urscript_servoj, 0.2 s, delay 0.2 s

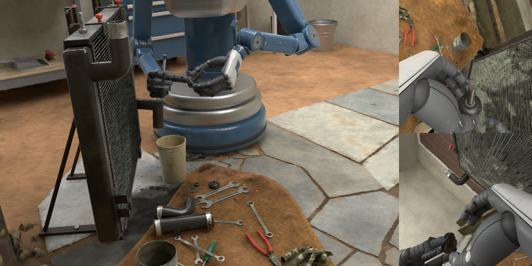R joints -14 15 -28 104 21 19 65, 570 18 481, 46 88 8, 84 -47 26, 72, tips 22 20 176, 34 113 178, 9 113 178, -14 57 94, -31 56 85. L joints -5 32 -17 123 36 -49 100, 615 107 490, 26 -92 -29, -75 -38 54, 43, tips 21 -29 177, 33 -94 178, 8 -93 177, -14 -61 79, -31 -59 72. Torso joints 36. Camera 2071 504 942, -88 -24 -40, -24 97 -6
servoj([-0.2476, 0.2591, -0.4972, 1.8237, 0.3685, 0.3279, 1.1315]) # right
rq_move(120) # right
set_thumb([0.022, 0.020, 0.176]) # right
set_index([0.034, 0.113, 0.178]) # right
set_middle([0.009, 0.113, 0.178]) # right
set_ring([-0.014, 0.057, 0.094]) # right
set_little([-0.031, 0.056, 0.085]) # right
servoj([-0.0830, 0.5548, -0.3045, 2.1440, 0.6350, -0.8536, 1.7407]) # left
rq_move(175) # left
set_thumb([0.021, -0.029, 0.177]) # left
set_index([0.033, -0.094, 0.178]) # left
set_middle([0.008, -0.093, 0.177]) # left
set_ring([-0.014, -0.061, 0.079]) # left
set_little([-0.031, -0.059, 0.072]) # left
set_torso([0.036])

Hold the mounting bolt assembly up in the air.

servoj([-0.2152, 0.2015, -0.5058, 1.7957, 0.3592, 0.2935, 1.1019]) # right
set_index([0.033, 0.113, 0.178]) # right
set_middle([0.009, 0.113, 0.177]) # right
set_little([-0.030, 0.056, 0.085]) # right
servoj([-0.0782, 0.5607, -0.3019, 2.1435, 0.6606, -0.8580, 1.7441]) # left
rq_move(203) # left
set_thumb([0.026, -0.074, 0.163]) # left
set_index([0.030, -0.069, 0.169]) # left
set_middle([0.008, -0.075, 0.170]) # left
set_little([-0.030, -0.059, 0.072]) # left
